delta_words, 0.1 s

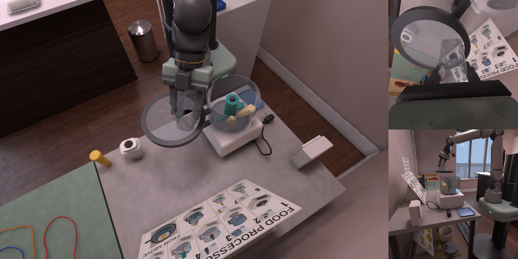R -47 412 280, -13 88 -46, 96 0 -28, 54. Base. Camera 747, -5 87 48, 100 6 0

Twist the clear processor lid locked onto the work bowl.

R up 1 tipaway 0 close 10 B500509500
